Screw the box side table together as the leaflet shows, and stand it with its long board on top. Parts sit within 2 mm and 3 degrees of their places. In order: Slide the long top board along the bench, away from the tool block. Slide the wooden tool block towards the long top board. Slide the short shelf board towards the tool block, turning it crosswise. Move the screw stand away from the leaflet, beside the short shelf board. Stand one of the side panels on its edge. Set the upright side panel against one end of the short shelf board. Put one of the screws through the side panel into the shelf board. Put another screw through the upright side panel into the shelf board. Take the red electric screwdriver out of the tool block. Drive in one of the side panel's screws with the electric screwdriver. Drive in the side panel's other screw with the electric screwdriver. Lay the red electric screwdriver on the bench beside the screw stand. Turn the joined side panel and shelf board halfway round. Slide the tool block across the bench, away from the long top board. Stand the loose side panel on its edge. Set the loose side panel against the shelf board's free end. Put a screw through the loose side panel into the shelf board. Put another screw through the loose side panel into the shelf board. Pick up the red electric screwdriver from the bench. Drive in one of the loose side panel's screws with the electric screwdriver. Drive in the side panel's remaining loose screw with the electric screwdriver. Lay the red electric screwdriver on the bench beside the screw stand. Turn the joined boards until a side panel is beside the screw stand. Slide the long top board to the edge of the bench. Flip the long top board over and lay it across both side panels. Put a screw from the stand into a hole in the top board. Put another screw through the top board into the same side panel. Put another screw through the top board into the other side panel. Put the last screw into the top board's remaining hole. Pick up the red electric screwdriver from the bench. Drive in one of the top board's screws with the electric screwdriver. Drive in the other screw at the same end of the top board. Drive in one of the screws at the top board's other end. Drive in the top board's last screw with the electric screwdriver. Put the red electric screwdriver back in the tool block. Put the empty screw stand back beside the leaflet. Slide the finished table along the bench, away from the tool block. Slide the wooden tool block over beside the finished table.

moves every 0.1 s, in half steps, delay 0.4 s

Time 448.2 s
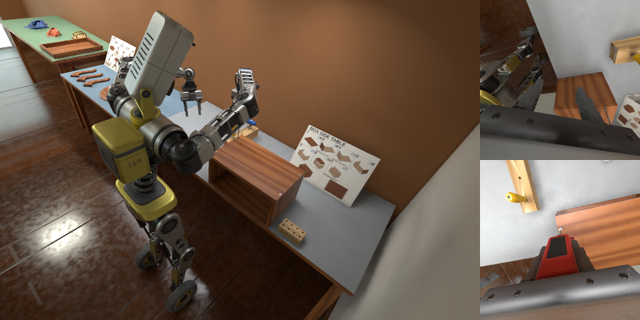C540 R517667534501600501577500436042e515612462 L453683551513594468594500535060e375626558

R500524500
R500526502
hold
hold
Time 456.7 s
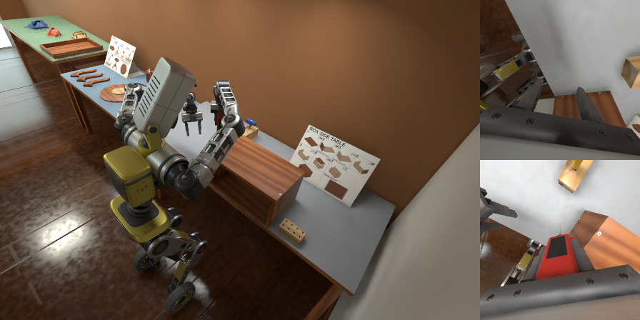C540 R490686539500600501600500505042e505639470 L451717553513594468593500537060e372660558

R498498500 L498500500 B523502573
B524502576
B524502577
B523501575
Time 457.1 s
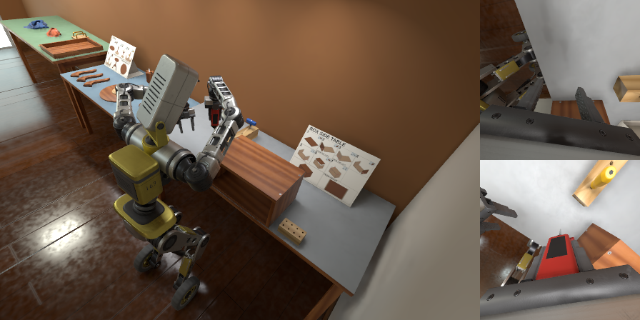C540 R478686554500600500598500520042e503639490 L437717562518594470586500551060e357660554

B522501570
B520501564
B517501555
B514501545
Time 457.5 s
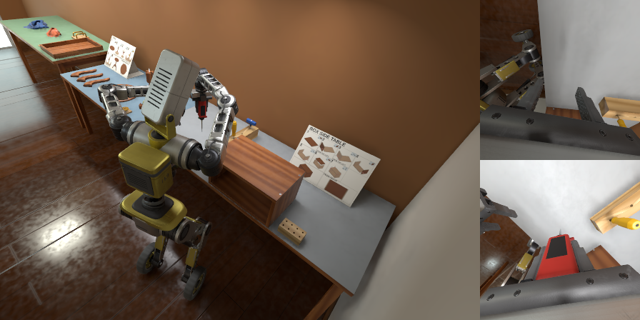C540 R456686572500600500591500542042e495639516 L415717570524594475572500569060e338660544

B510501533
L502500500 B506500520
R502498498
R504496498 L504498500
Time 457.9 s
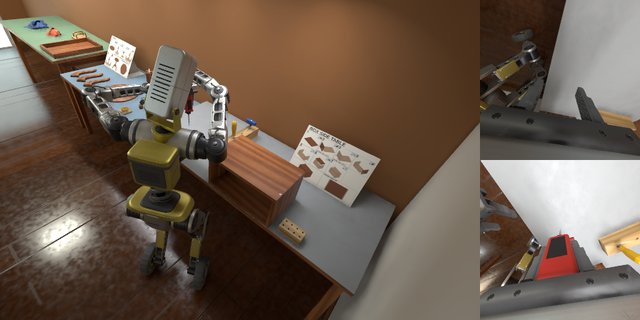C540 R438686582500600500583500556042e488639530 L398717573528594479560500580060e329660537

hold
R500498500 L500500500
hold
hold
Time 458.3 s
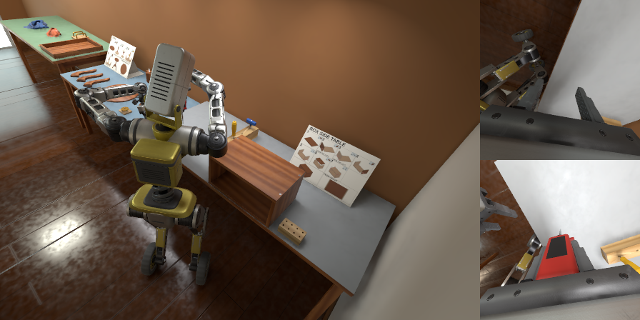C540 R431686585500600500579500562042e484639536 L391717574529594481554500584060e324660533

R541502517500476500500
R581506535500452500500
R601508542500442500500
R597506540500440500500
R595506540500440500500
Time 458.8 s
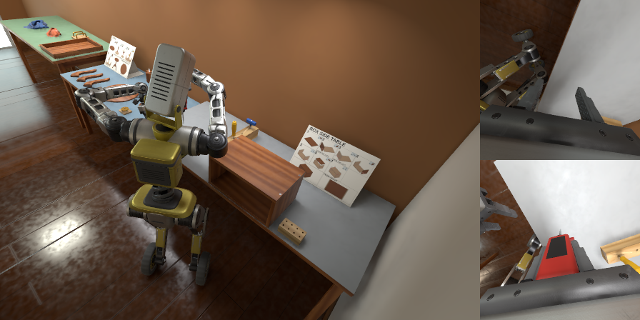C540 R431686585500600500577500563042e486639536 L391717574529594481554500584060e325660533

R597506540500440500500
R599508540500440500500
R597508542500440500500
R597508542500440498500
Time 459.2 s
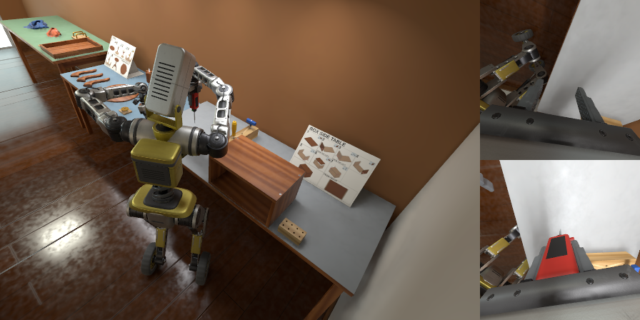C540 R452688594499600500544500590042e498642537 L391717574529594481554500584060e324660533

R595508540500440498500
R594506534502440498500
R590506527502442500500
R587506515500446500500
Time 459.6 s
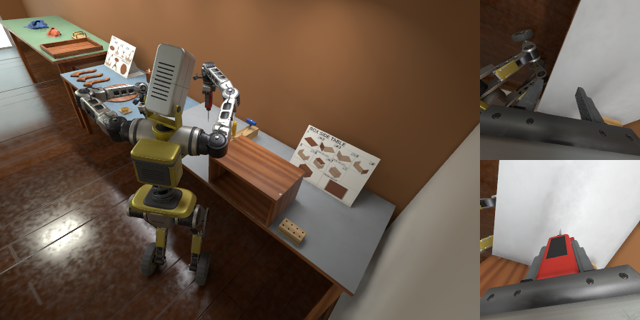C540 R473690603499600499502501600042e502646538 L391717574529594481554500584060e324660533

R580508503500452500500
R577508490500464498500
R574506478500474498500
R567504465500480500500
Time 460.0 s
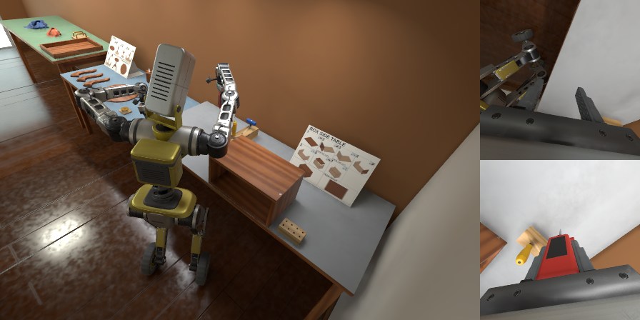C540 R494692609499600500461500592042e501650539 L391717574529594481554500584060e324660533

R562504457500482502500
R560506453500482500500
R558508453500482500500
R547514460500486500500
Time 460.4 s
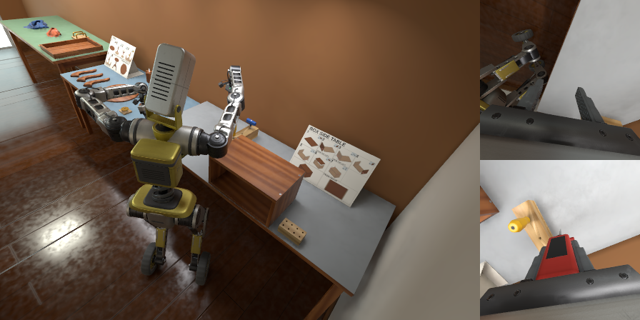C540 R510695606500600499439501579042e517650534 L391717574529594481554500584060e325660533

R535518469500490500500
R519512484
hold
hold
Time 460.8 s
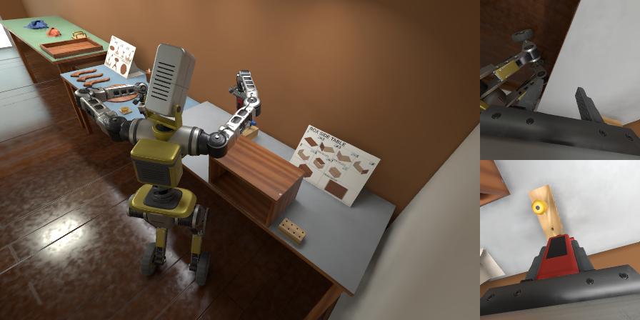C540 R521696598500600499430500571042e531650527 L391717574529594481554500584060e324660533

R498498500
R498500500
R496512500
R494524500
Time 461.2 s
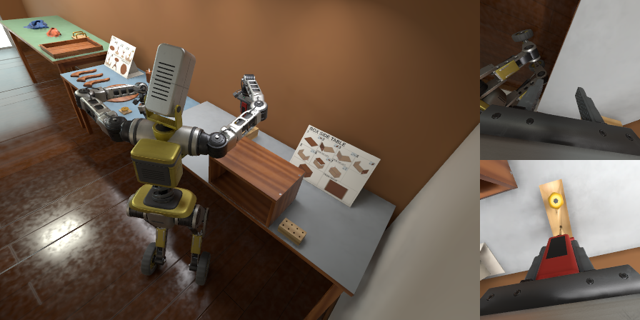C540 R526699593500600499427500568042e537651523 L391717574529594481554500584060e324660533

R496532500
R498536500
R500542498e504510500
R500548500
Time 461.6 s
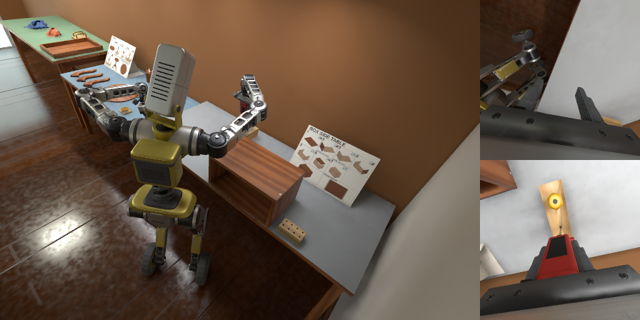C540 R525701593500600499427500568042e537652523 L391717574529594481554500584060e325660533

R500550500
R500550500
R500538500500498502500
R498524500
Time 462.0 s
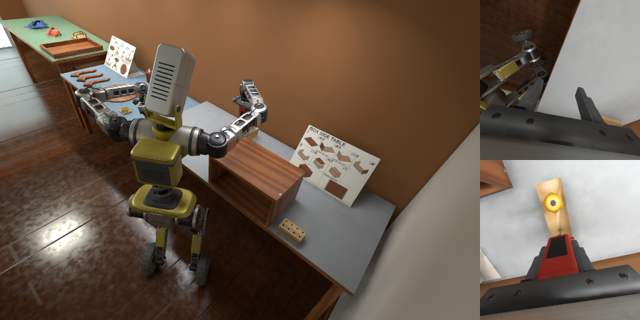C540 R525710593500600499427500568042e538655523 L391717574529594481554500584060e325660533

R498510500
R498504500500500500528
hold
hold
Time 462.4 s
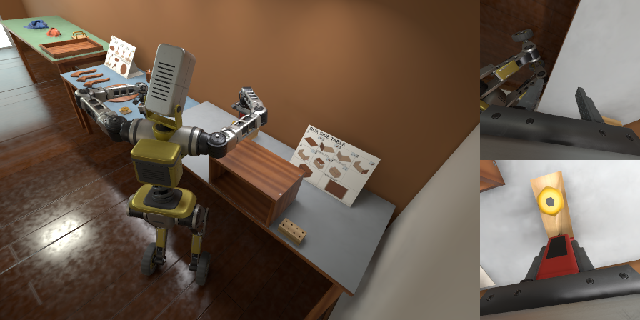C540 R525720593499600499427500568042e538659523 L391717574529594481554500584060e325660533

hold
hold
hold
R500500500500500500515 L524482502504526500505
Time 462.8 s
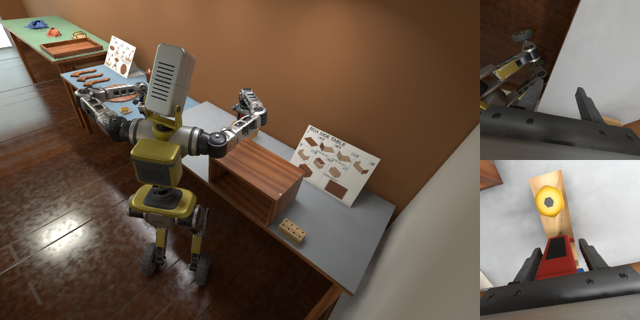C540 R525721593500600499426500568070e538660523 L391717574529594481554500584060e324660533

R500494500 L548466502508552501510
R502466500 L560460503508562503500
R500434500 L558460503508562503506
R500416500 L558460503508562501500
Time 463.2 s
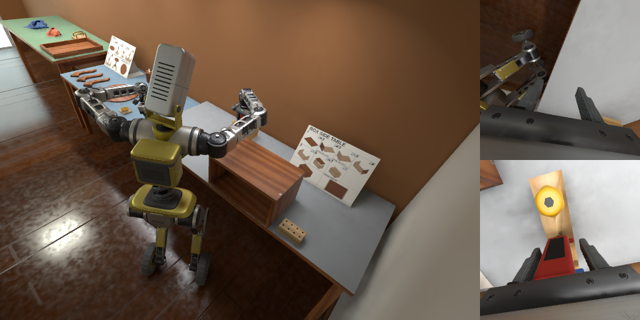C540 R525720593499600499426500568072e538660523 L393716574528594480560499580065e326659535

R500416498 L558460505510562501505
R500416500 L558460505510562503500
R498420494500502500500 L558460505510562503504
R488432469506510500500 L558460505508560501500
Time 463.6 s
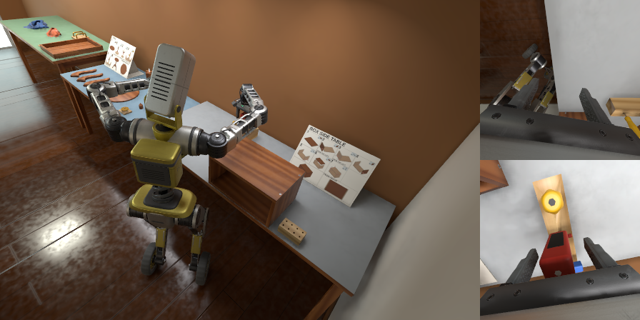C540 R525709593499600499426500568085e538655523 L406707574516596476590496544076e339655545

R479444440510518499500 L558460507508560501500e571470520
R473458418516526499500 L558460507508562503500
R465472407518534501500e565488413 L558460507510562503500
R462486403522538504500e559498413 L558462507510562501500
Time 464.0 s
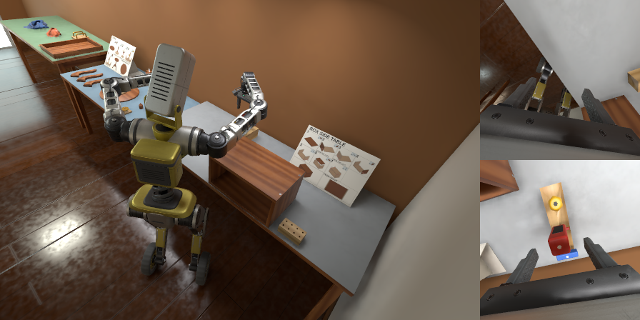C540 R524692591499600501429499570085e539648520 L418698576504597478600496499085e354651552

R458492400524540506500e549502416 L554462506508558501500
R458496400524542506500 L534476505504536500500e542478497
R463500407520540506500 L512492503
R477500442512524503500 L500500502
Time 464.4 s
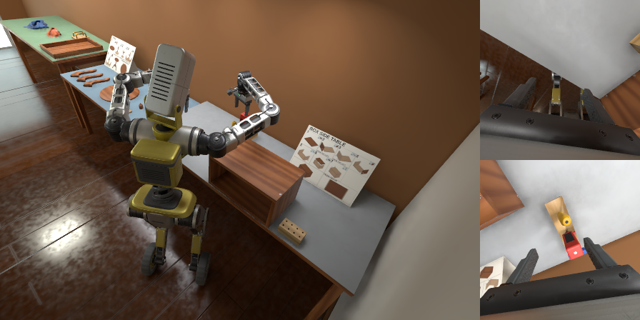C540 R517685572501599515446488583085e552645503 L431690577494599485589499455085e370645554

R490502479
R498502498500502502500 L500502500500500500500
hold
hold
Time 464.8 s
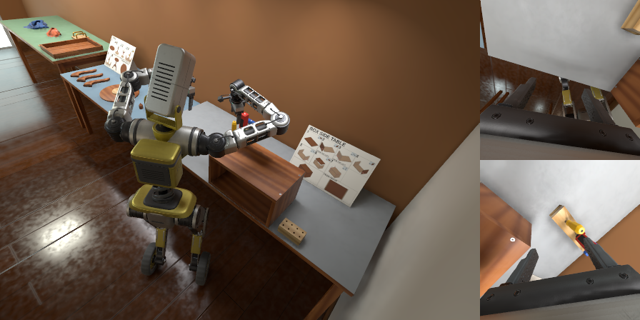C540 R510684555504596529469474591085e558647489 L435687577491599488581500441085e375642554

B499500496
B497500489
B496500480
L502500500 B494500472
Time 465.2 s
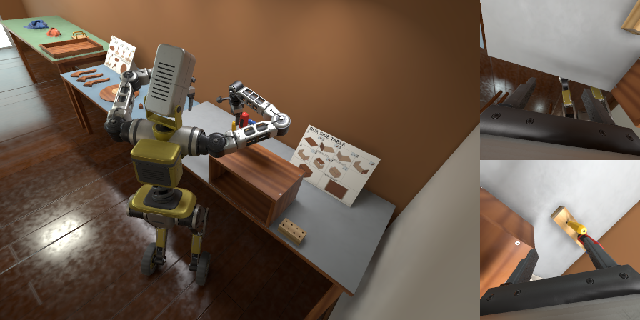C540 R510685554504596529470474592085e558647489 L435687577491599488581500441085e375642554

L502500500 B492500465
R502500498 B490500458
B489501451
L502500500 B488501444
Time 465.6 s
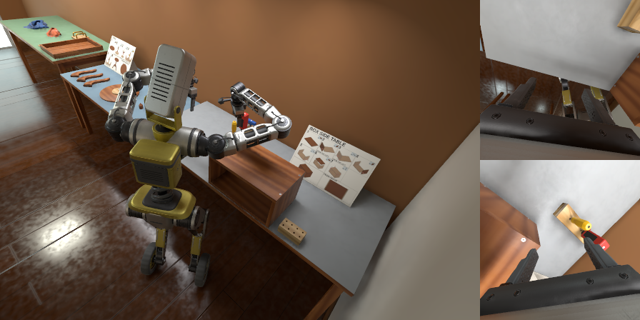C540 R514685548505596528475474593085e559647481 L441687576491599488577500437085e380642555

B487501438
B485501433
B484501428
B484501424
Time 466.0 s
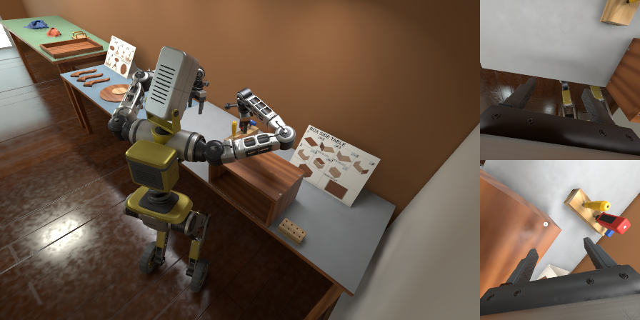C540 R525685531509596527489474596085e560647458 L456687569489599490568500426085e393642557

B483501421
B482501419
R500500498 L500498498 B482502417
B482502416
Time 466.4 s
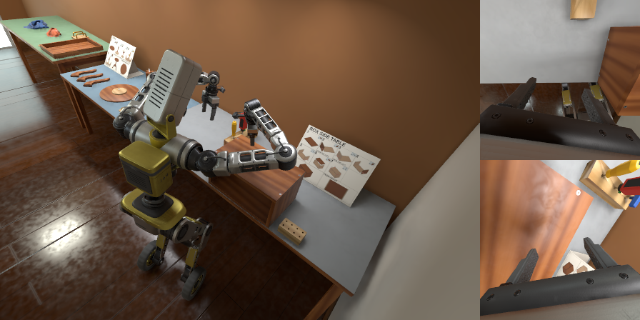C540 R534685508514596525506474596085e556647433 L474687557487599492553500415085e407642557

L500500500 B482501416
B482501417
B482501418
B482502420
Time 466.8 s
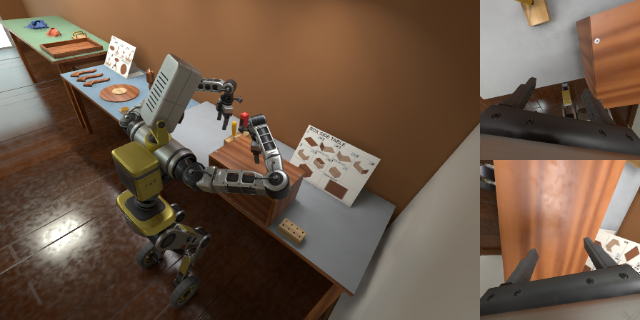C540 R541685470521596521532474591085e539647388 L496687534485599496528500404085e434642552

B483501424
B484501428
B485501432
B486501437
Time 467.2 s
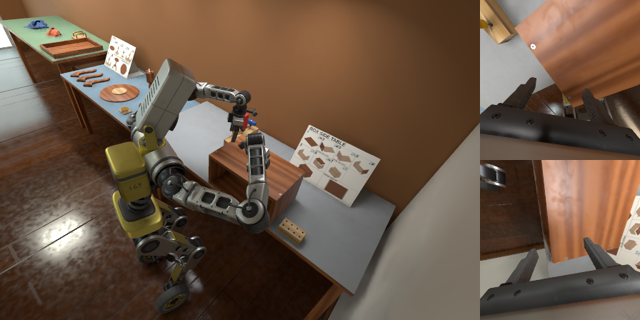C540 R537685435525596515554474580085e516647357 L509687509485599500503500400085e454642541

B488501443
R500500502 L500500502 B489501449
B491500456
B492500463
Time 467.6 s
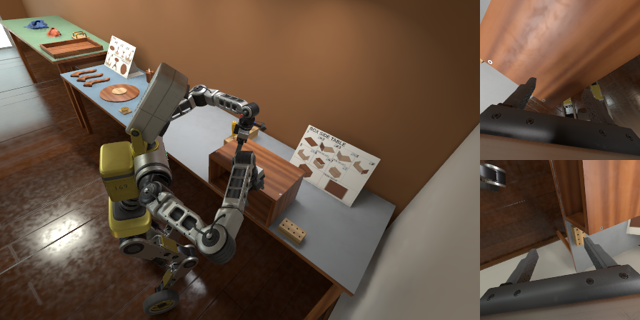C540 R527685408527596510569474568085e490647336 L515687486485599503483500401085e468642529

B494500471
R502500502 B495500479
L500500502 B497500487
L500500502 B499500493
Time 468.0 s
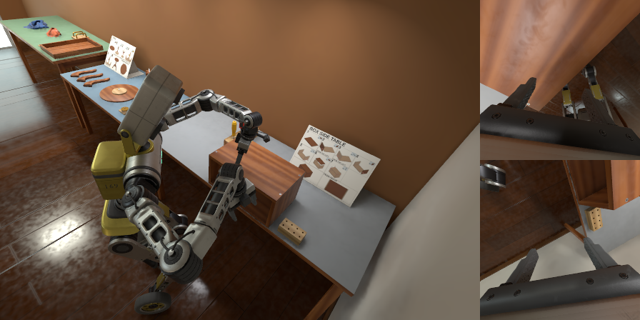C540 R518685392529596506577474558085e472647325 L517687470485599505470500405085e476642519

B507500493
B519500485
B532499473
B544498462
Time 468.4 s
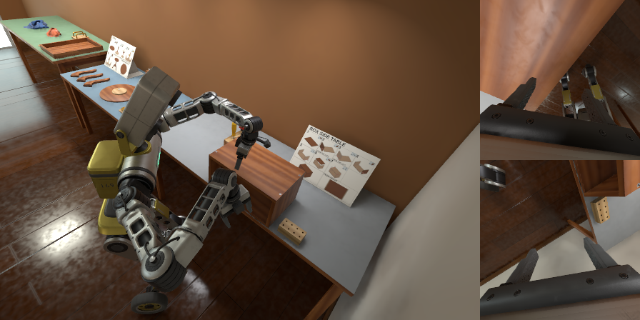C540 R515685387529596504580474554085e466647323 L517687465486599505465500406085e478642516

L502502498 B554498454
B560498449
B563497446
R498500498 L500500498 B562497446
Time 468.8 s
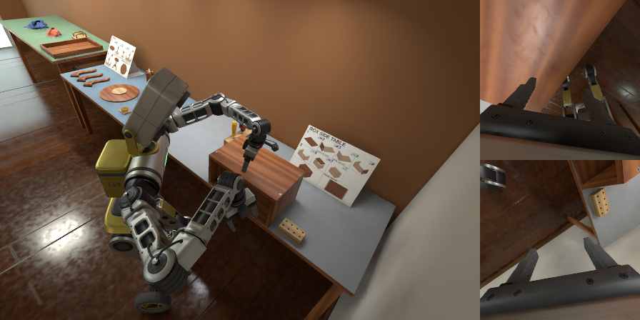C540 R523685380529596502584474548085e470647320 L531687458486599506459500409085e496642512

B559497449
B553497454
B545498461
R500500500 B534499471
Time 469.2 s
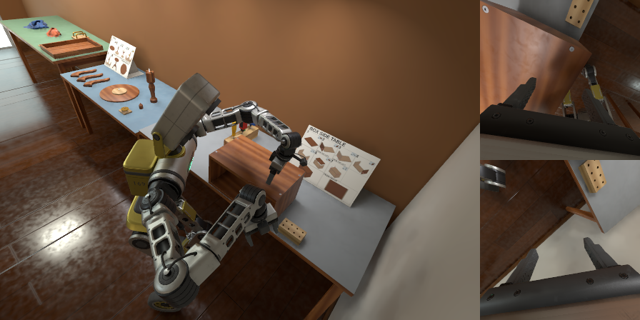C540 R540685364529596498590474534085e477647312 L560687440487599508445500417085e533642498

B521500482
R500498504 L498498504
L498498504
hold
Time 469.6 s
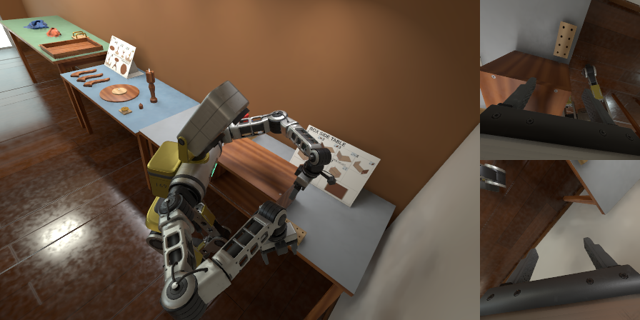C540 R550685350528596494594474523085e481647306 L579687422488599510435500424085e559642484

hold
hold
hold
L500508500
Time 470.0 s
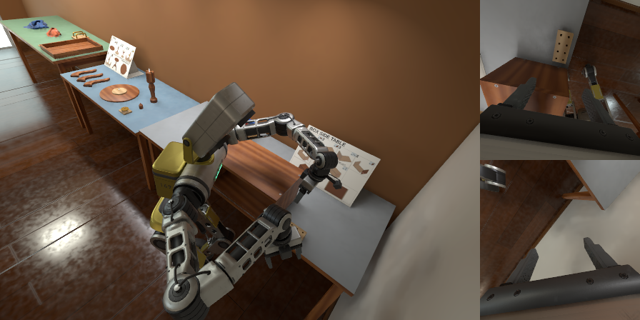C540 R551685349528596494594474522085e482647306 L580687421489599510434500425085e562642483

L500544502
L500586502
L500606504
L500608504
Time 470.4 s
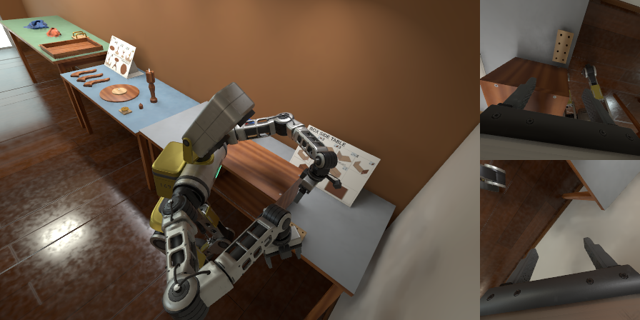C540 R551685349528596494594474522085e482647306 L580687421489599510434500425085e562642483

L500606504
L500606502
L498606502
L498604504
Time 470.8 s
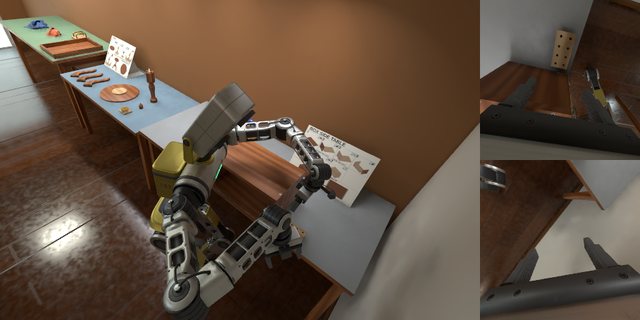C540 R551685349528596494594474522085e482647306 L580708422488599510434500425085e564652485

L500588502
L500566500
L500534500
hold
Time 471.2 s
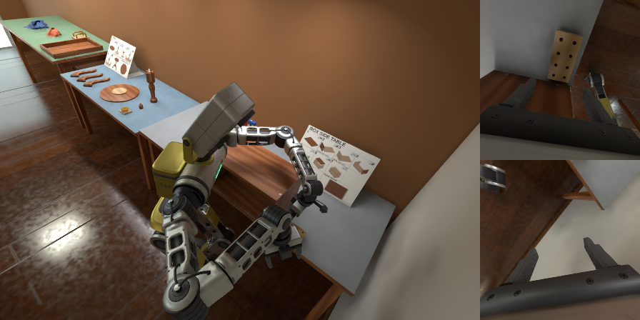C540 R551685349528596494594474522085e482647306 L580730423488599510434500425085e565663485

hold
L500500500
L500504500500500500497
L500526500
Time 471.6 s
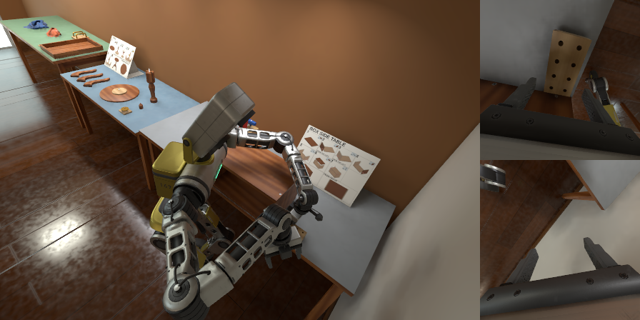C540 R551685349528596494594474522085e482647306 L580739423488599510434500425085e565668484

L500552500
L500564500
L500560498
L500536498
L500512500500500500497
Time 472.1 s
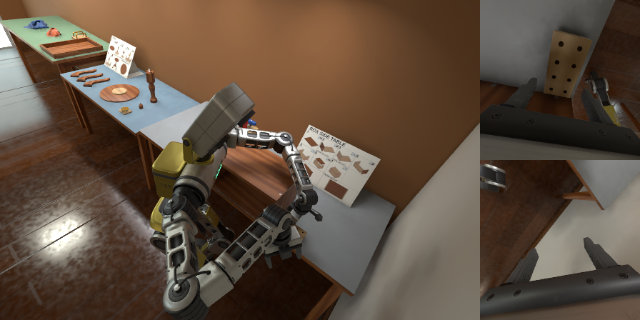C540 R551685349528596494594474522085e482647306 L580743423488599510434500425082e565671483

hold
L500500500500500500491
hold
L500500500500500498473
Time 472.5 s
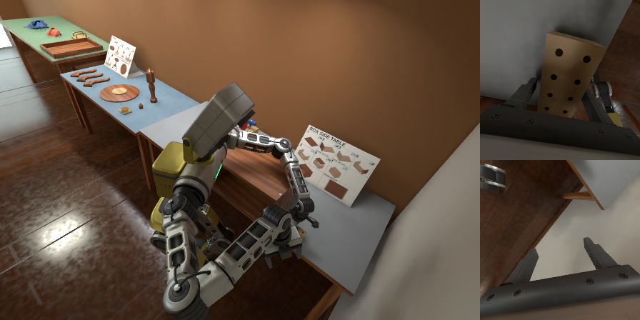C540 R551685349528596494594474522085e482647306 L580753423488599510434500425082e565676482

hold
hold
hold
hold
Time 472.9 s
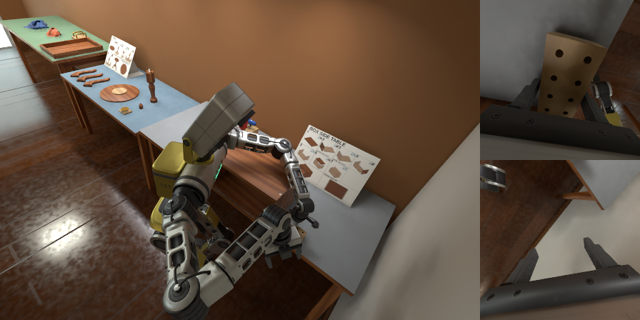C540 R551685349528596494594474522085e482647306 L580753423488599510434500425060e565675482

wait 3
L500500500498500500500
L500496500
L500480500
L502458500
L510436501
L518422501e503454506
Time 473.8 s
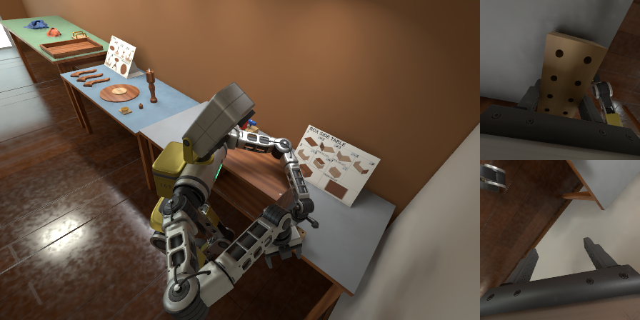C540 R551685349528596494594474522085e482647306 L580753423488599510434500425060e565675482

L523416508502498500500
L529416516500494500500
L538416529500490500500
L545414540500484500500
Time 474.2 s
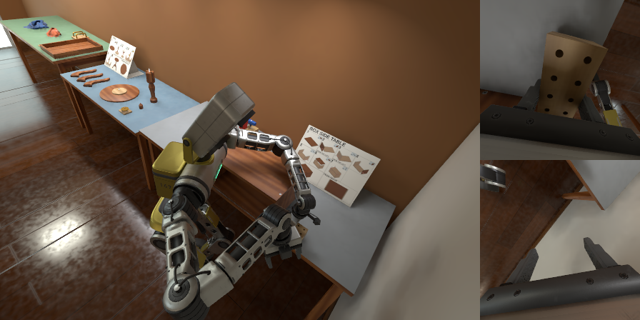C540 R551685349528596494594474522085e482647306 L581746423489599509434500425060e565671484

L549412544500482500500
L550414546500482500500
L550418550500482500500
L546422554500482500500
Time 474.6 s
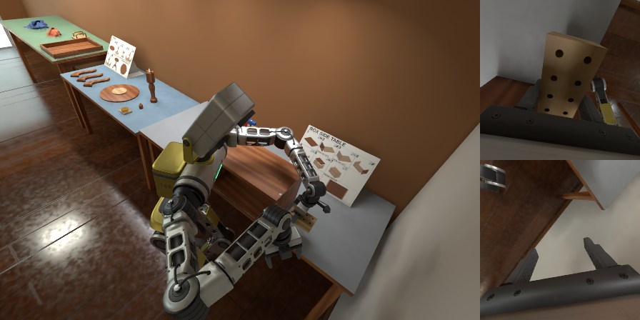C540 R551685349528596494594474522085e482647306 L588726427488599509439500421060e565660488

L539432561500482500500
L533440569500482500500
L526452578502478500500
L517462586502474500500
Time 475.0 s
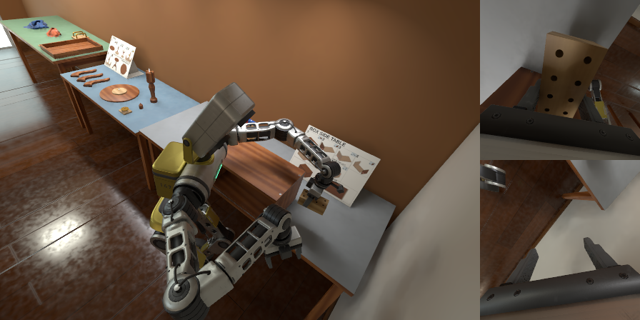C540 R551685349528596494594474522085e482647306 L599708438487599507450500413060e564653493

L510476593500470500500
L506484601500470498500
L501490606500470500500
L497492608500470500500e468496570
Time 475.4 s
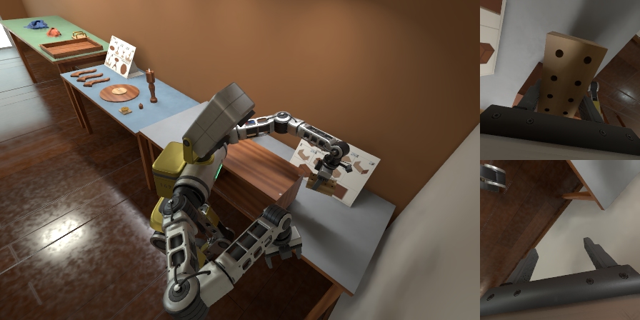C540 R551685349528596494594474522085e482647306 L605696453485599505464500407060e561649502

L495496608502470500500
L493496606502470500500
L487498605500470500500
L479502605500470500500
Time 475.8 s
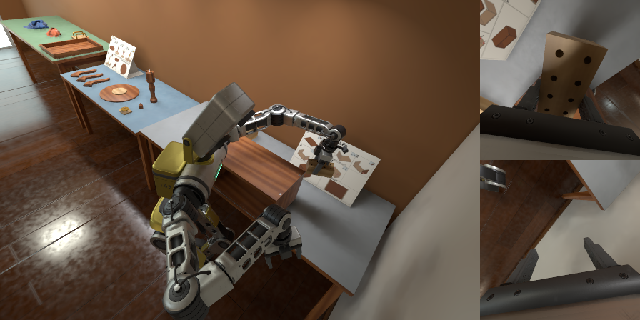C540 R551685349528596494594474522085e482647306 L606693475485599502486499401060e556648517

L470504600500464500500
L464508597502456500500
L458510595502454500500
L452512592500454500500
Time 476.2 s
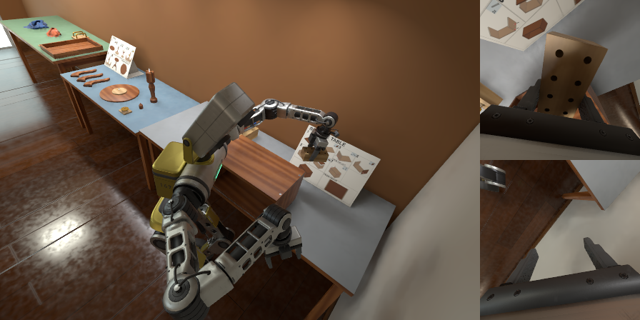C540 R551685349528596494594474522085e482647306 L605692498485599498509500400060e547650531

L446514592500454500500
L445516590500452500500
L445520588500452500500
L449522586500454500500
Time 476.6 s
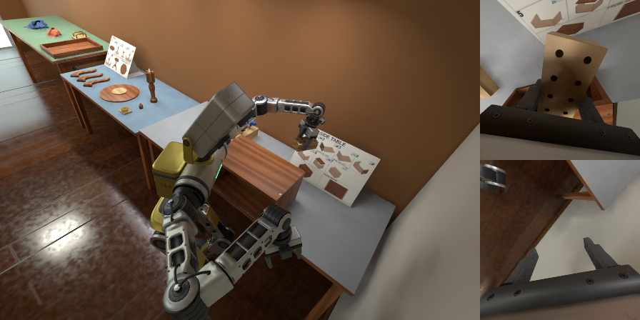C540 R551685349528596494594474522085e482647306 L596695519486599494539500408060e534655544

L457530579500454500500
L468540572502454500500
L479550562502466502500
L487560555500480502500
